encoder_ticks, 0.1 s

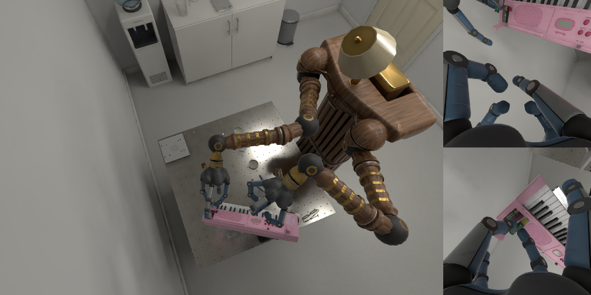R joints -60 109 94 73 119 80 19, 846 246 604, 35 66 -66, -84 53 9, 8, tips 0 -14 178, 116 0 177, 0 14 178, -115 0 176. L joints 68 107 -54 113 -104 91 -122, 717 381 778, 75 17 -64, -63 -12 -77, 14, tips 0 0 179, 35 0 132, 0 -34 133, -34 0 132. Torso joints 446. Camera 879 525 1773, -13 -41 -90, -93 36 -3
1367,3286,3114,2876,3398,2957,2259,8,0,-14,178,116,0,177,0,14,178,-115,0,176,2822,3266,1431,3331,863,3083,659,14,0,0,179,35,0,132,0,-34,133,-34,0,132,446

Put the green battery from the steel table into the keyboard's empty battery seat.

1375,3284,3117,2849,3403,2942,2272,0,0,-7,175,116,0,177,0,3,173,-115,0,177,2823,3266,1432,3332,863,3083,660,15,0,1,179,35,0,132,0,-34,133,-34,0,132,446
